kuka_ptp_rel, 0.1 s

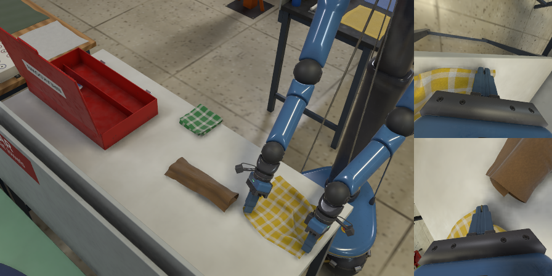R joints -15 30 39 -8 -37 -121, 683 -71 24, 55 6 -83, -51 -77 -39, 2. L joints -6 27 47 -4 -48 -82, 666 168 19, 44 0 -90, 90 0 44, 3. Torso joints 827. Base. Camera 1457 400 1305, -52 -46 -72, -68 74 3

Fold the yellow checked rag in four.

R: PTP_REL {A1 -0.01, A2 -0.05, A3 0.11, A4 -0.01, A5 -0.05, A6 0.01}
R: GRIP(2.5)
L: PTP_REL {A1 0.00, A2 -0.04, A3 0.09, A4 0.01, A5 -0.04, A6 -0.01}
L: GRIP(23.5)
